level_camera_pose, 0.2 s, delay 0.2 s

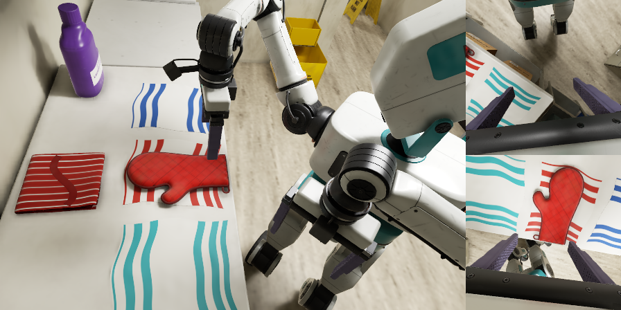R 12 534 494, 1 100 0, -16 0 99, 109. L 216 554 232, 0 100 0, 79 0 -62, 128. Camera 765, 10 77 63, 99 -13 0
R503634373501600500484500599109 L554638308500600500579500438128

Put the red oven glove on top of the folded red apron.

R498641370500600500533500595100
